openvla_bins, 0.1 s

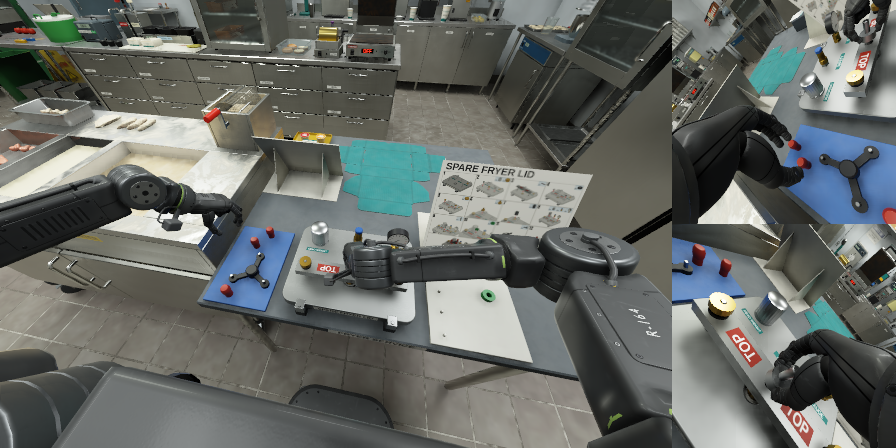R 39 114 583, -1 64 76, -13 -76 64, 24, tips 8 22 104, 21 56 105, 9 59 106, -8 35 48, -18 34 43. L -273 6 567, 0 66 75, -71 53 -47, 35, tips 13 -15 104, 20 -63 106, 5 -63 105, -8 -34 55, -18 -33 50. Base. Camera 1438, 0 -65 -76

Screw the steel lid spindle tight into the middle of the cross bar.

128 128 128 128 131 132 27 128 128 128 128 128 128 128 128 128 128 128 128 128 128 128 128 128 128 128 128 128 111 128 128 128 128 128 128 128 128 128 128 128 128 128 128 128 128 128 128
